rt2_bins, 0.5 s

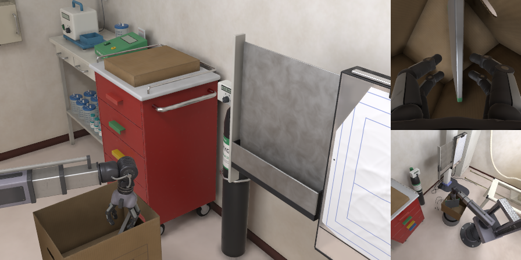R 343 -553 615, 0 16 -99, -1 -99 -16, 48, tips 18 -32 147, 18 33 147, -18 33 147, -18 -32 147. Camera -990 -1056 1742, 87 14 -46, 16 -99 0

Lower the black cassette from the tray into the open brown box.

0 128 128 168 128 128 128 158 128 128 128 128 128 128 128 128 128 128 128 128
